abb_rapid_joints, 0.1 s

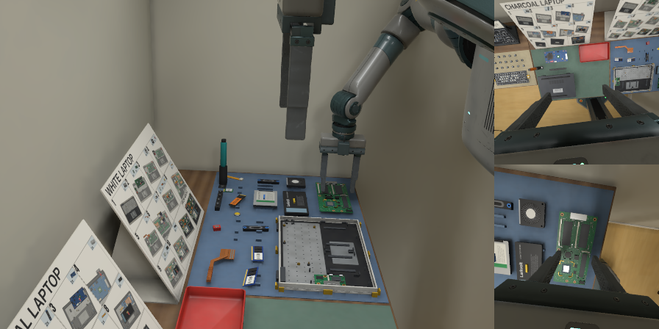R joints 54 94 -107 115 63 -42 -55, 264 -581 43, 0 0 -100, -100 5 0, 77. L joints 117 43 -91 117 -64 96 -105, 486 192 513, 0 0 -100, 0 -100 0, 128. Torso joints 875. Base. Camera 550 908 736, -1 -92 -39, -100 -1 3
T_ROB_R: MoveAbsJ [53.8,94.5,-106.9,115.1,63.4,-42.1,-54.7], vmax, fine, tool0;
T_ROB_R: g_MoveTo 76.6;
T_ROB_L: MoveAbsJ [117.3,43.1,-91.3,116.9,-64.3,96.3,-104.9], vmax, fine, tool0;
T_ROB_L: g_MoveTo 128.0;
Set_torso [875.1];
Set_base [0.0,0.0,0.0];

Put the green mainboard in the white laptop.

T_ROB_R: MoveAbsJ [53.5,93.9,-107.2,114.5,62.9,-41.4,-54.3], vmax, fine, tool0;
Set_base [0.0,0.2,0.0];
